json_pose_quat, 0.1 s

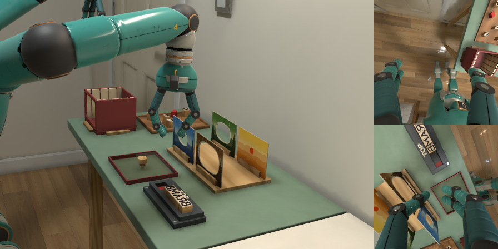R 417 -493 927, -8 -5 -100, -84 54 4, 23, tips 0 -21 146, 12 19 147, -12 19 146. L 484 151 1071, 0 0 -100, 0 -100 0, 126, tips 0 75 145, 12 -74 147, -12 -74 147. Base. Camera -52 -1267 1254, 52 79 -33, 85 -53 6
{"right": {"position": [0.417, -0.493, 0.927], "rotation": [0.045, 0.480, -0.876, 0.004], "gripper": 0.023, "thumb": [0.000, -0.021, 0.146], "index": [0.012, 0.019, 0.147], "middle": [-0.012, 0.019, 0.146]}, "left": {"position": [0.484, 0.151, 1.071], "rotation": [0.000, 1.000, 0.000, 0.000], "gripper": 0.126, "thumb": [0.000, 0.075, 0.145], "index": [0.012, -0.074, 0.147], "middle": [-0.012, -0.074, 0.147]}, "base": [0.000, 0.000, 0.000]}

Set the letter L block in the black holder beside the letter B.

{"right": {"position": [0.445, -0.443, 0.941], "rotation": [0.067, 0.453, -0.889, 0.004], "gripper": 0.022, "thumb": [0.000, -0.020, 0.146], "middle": [-0.012, 0.018, 0.147]}, "left": {"rotation": [0.001, 1.000, 0.000, 0.000]}}
